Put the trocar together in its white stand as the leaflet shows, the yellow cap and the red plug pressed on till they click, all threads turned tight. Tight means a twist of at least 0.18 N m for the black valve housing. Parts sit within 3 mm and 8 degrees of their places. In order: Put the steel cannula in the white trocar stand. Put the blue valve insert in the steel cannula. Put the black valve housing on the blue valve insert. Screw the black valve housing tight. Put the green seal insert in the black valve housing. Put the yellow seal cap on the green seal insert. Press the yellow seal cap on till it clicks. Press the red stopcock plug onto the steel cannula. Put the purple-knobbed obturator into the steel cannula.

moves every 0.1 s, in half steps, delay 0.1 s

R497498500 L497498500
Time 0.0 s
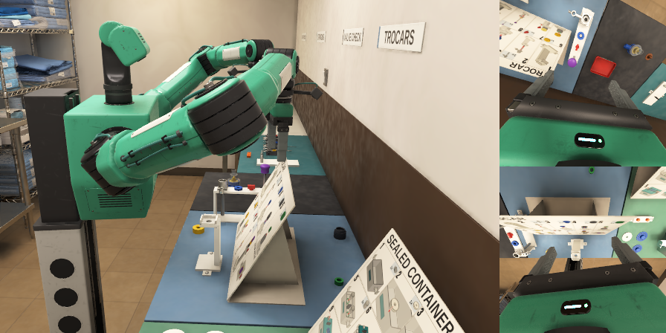C518 R521570492499600500515500401110e494530405 L511565583500600500485500599110e460524661

R497492500 L497492500
R497480500e503482503 L497480500e503482497
R497464500e503466503 L497464500e503466500
R497454500e503456503 L497454500e503456500
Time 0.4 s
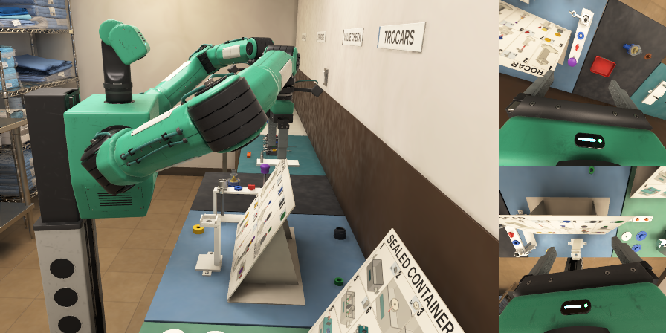C518 R521566492499600500515500401110e494526405 L511561583500600500485500599110e460520661

R497458500e503460503 L497458500e504460499
R497470500e503468503 L497470500e504470499
R497486500
hold
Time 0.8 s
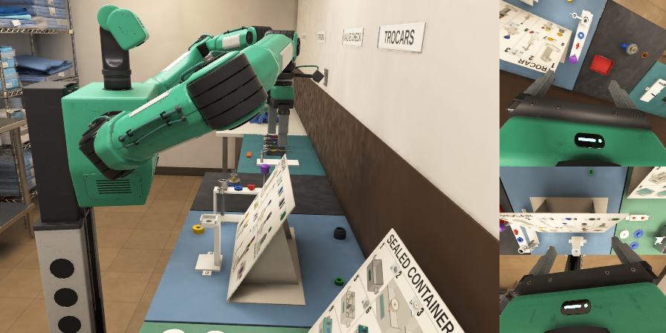C518 R521560492499600500515500401110e494520405 L511555583500600500485500599110e460514661

hold
hold
hold
B499501498
B494505486
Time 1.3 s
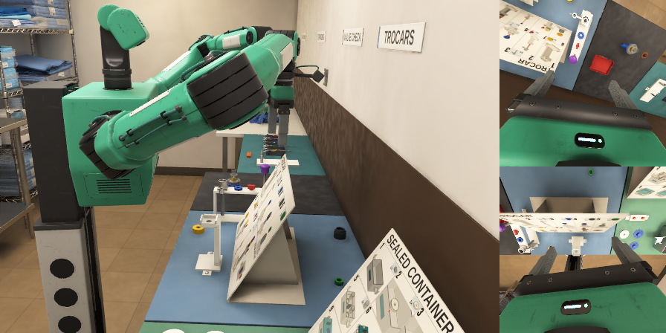C518 R521560492499600500515500401110e493520405 L511555583500600500485500599110e460514661

B486512468
B479519453
L489494500 B477522448
B480519453
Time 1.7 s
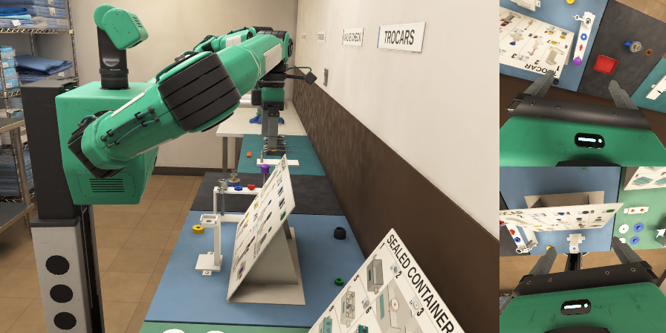C518 R510560484499600501505501400110e470520400 L509555576500600500495500600110e467514659

B486513467
hold
hold
hold
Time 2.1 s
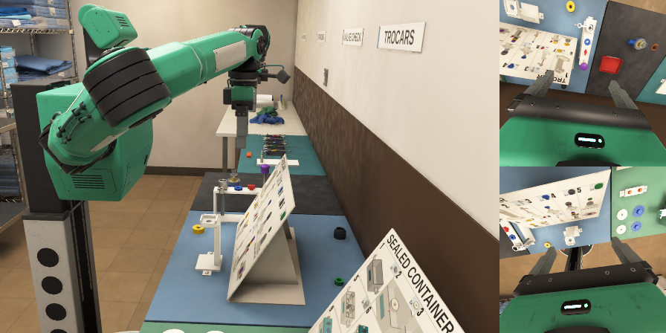C518 R501560481499600500497500400110e459520399 L507555572500600500502500600110e471514657

hold
hold
hold
hold
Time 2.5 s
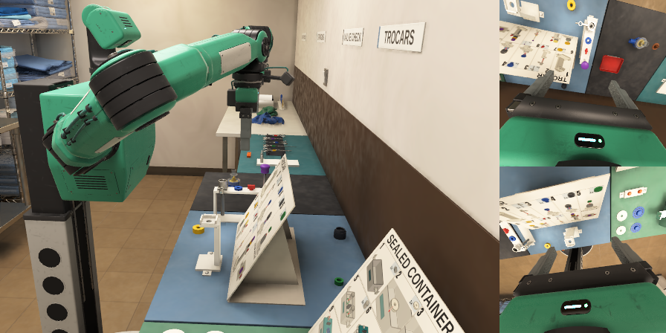C518 R501560480499600501497500400110e459520399 L507555572500600500502500600110e471514658

hold
hold
hold
R503502489500500500460 L494478500500520500460
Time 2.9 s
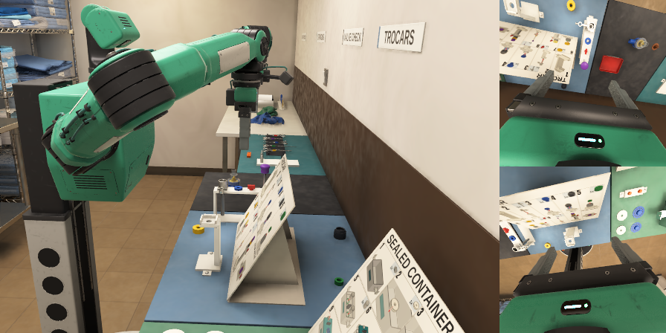C518 R502560480499600500497500400110e459520399 L508555572500600500502500600110e471514657

R511508474500500500460 L493458502500542500460
R525520449499500499460 L487448502500556500460
R534526433499500499470 L480452503500562500467
R529522441 L470480505500562500500e499508507
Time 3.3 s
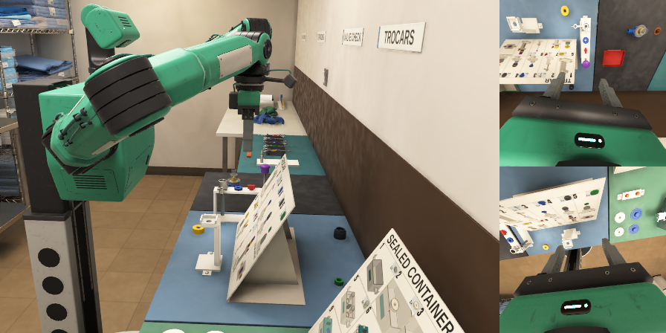C518 R505563473499600500497500400058e457525394 L506547572500600500532500595050e472514657

R516514466 L463516506500560500500e499520516
R507504487 L459550511500570500500e503536523
L459566513500582500500e509550525
L462576511500590500500e510556524
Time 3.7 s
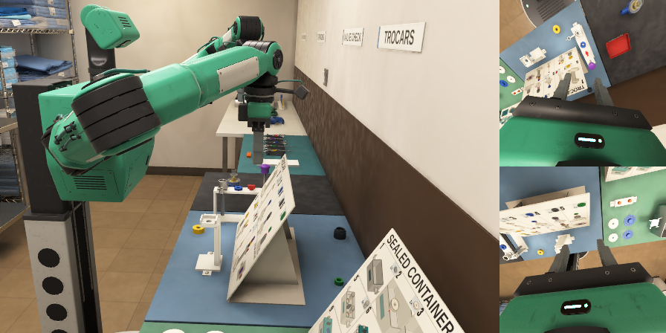C518 R509566466499600500497500400055e455527392 L499552573501600500573500569046e472520661

L463580506500592500500e510556521
L466580503500594500500
L468580505500594500500
L469582506499594501500
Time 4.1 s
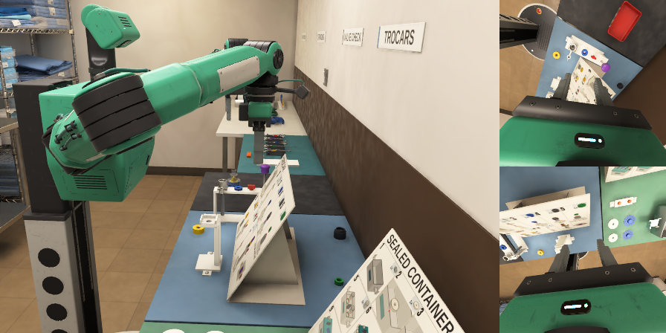C518 R509566466499600500497500400055e455527392 L492569575501600500600499509046e474532666

L470584508499594501500e505558515
L472584506500596500500e506554508
L475582503500594500500e506552508
L477582503500594500500
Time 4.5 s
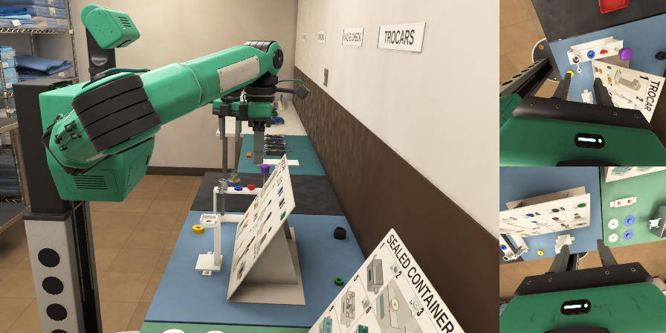C518 R509566466499600500497500400055e455527393 L487587576500600500583500444046e475544668

L479584505500594500500
L482586505500594500500
L483582503500590500500e501550504
L487566502500574500500e500538506
